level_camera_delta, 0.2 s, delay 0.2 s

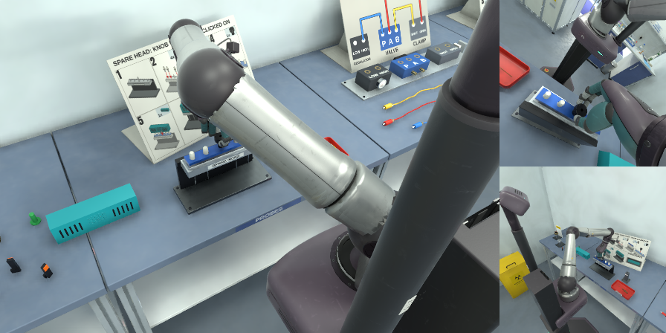R -65 624 722, 0 100 0, 51 0 -86, 21, tips 15 29 124, 24 64 125, 7 66 125, -10 43 56, -22 42 51. Base. Camera 1657, 1 71 70, 100 -1 0

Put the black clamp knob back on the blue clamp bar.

R498501500501480501498t500499500i500501500m500501500r500500500l500500500 B500500500
